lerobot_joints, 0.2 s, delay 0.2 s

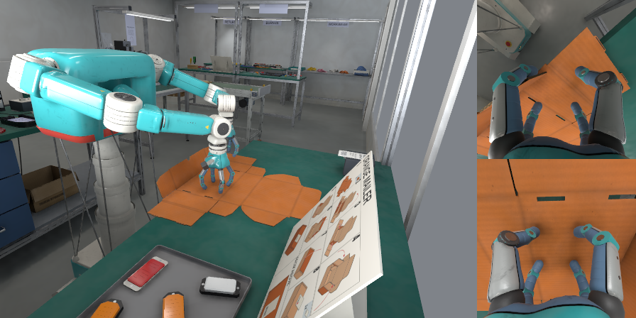R joints 78 12 -76 51 80 -79 -81, 539 -33 15, 0 0 -100, -70 72 0, 70, tips 0 -42 123, 42 0 123, 0 42 123, -42 0 123. L joints 54 45 -54 101 68 -94 -31, 453 208 42, 0 -1 -100, 1 100 -1, 76, tips 0 45 123, 45 0 124, 0 -44 123, -45 0 123. Torso joints 415. Base. Camera 933 -836 475, -34 86 -37, 92 39 5
{"right_j1.pos": 78.4, "right_j2.pos": 12.4, "right_j3.pos": -76.0, "right_j4.pos": 50.8, "right_j5.pos": 80.5, "right_j6.pos": -79.1, "right_j7.pos": -80.8, "right_grip.pos": 56, "right_thumb_x.pos": 0.0, "right_thumb_y.pos": -41.6, "right_thumb_z.pos": 123.1, "right_index_x.pos": 42.1, "right_index_y.pos": 0.0, "right_index_z.pos": 123.1, "right_middle_x.pos": 0.0, "right_middle_y.pos": 41.8, "right_middle_z.pos": 123.1, "right_ring_x.pos": -41.5, "right_ring_y.pos": 0.0, "right_ring_z.pos": 123.0, "left_j1.pos": 54.2, "left_j2.pos": 44.9, "left_j3.pos": -53.6, "left_j4.pos": 100.6, "left_j5.pos": 68.4, "left_j6.pos": -94.3, "left_j7.pos": -31.2, "left_grip.pos": 60, "left_thumb_x.pos": 0.0, "left_thumb_y.pos": 44.9, "left_thumb_z.pos": 123.4, "left_index_x.pos": 45.4, "left_index_y.pos": 0.0, "left_index_z.pos": 123.6, "left_middle_x.pos": 0.0, "left_middle_y.pos": -44.5, "left_middle_z.pos": 123.3, "left_ring_x.pos": -44.7, "left_ring_y.pos": 0.0, "left_ring_z.pos": 123.1, "t1.pos": 414.6, "forward.pos": 0.0, "left.pos": 0.0, "turn_left.pos": 0.0}

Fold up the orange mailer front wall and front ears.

{"right_j1.pos": 77.7, "right_j2.pos": 11.7, "right_j3.pos": -76.5, "right_j4.pos": 49.8, "right_j5.pos": 80.0, "right_j6.pos": -77.9, "right_j7.pos": -81.1, "right_grip.pos": 55, "right_thumb_x.pos": 0.0, "right_thumb_y.pos": -41.9, "right_thumb_z.pos": 123.1, "right_index_x.pos": 36.1, "right_index_y.pos": 0.0, "right_index_z.pos": 124.1, "right_middle_x.pos": 0.0, "right_middle_y.pos": 40.8, "right_middle_z.pos": 124.1, "right_ring_x.pos": -48.5, "right_ring_y.pos": 0.0, "right_ring_z.pos": 124.0, "left_j1.pos": 60.3, "left_j2.pos": 37.4, "left_j3.pos": -55.5, "left_j4.pos": 85.4, "left_j5.pos": 68.5, "left_j6.pos": -92.8, "left_j7.pos": -42.9, "left_grip.pos": 60, "left_thumb_x.pos": 0.0, "left_thumb_y.pos": 45.1, "left_thumb_z.pos": 123.1, "left_index_x.pos": 44.2, "left_index_y.pos": 0.0, "left_index_z.pos": 122.6, "left_middle_x.pos": 0.0, "left_middle_y.pos": -44.3, "left_middle_z.pos": 123.0, "left_ring_x.pos": -45.0, "left_ring_y.pos": 0.0, "left_ring_z.pos": 123.1, "t1.pos": 414.1, "forward.pos": -0.1, "left.pos": 0.0, "turn_left.pos": 0.0}
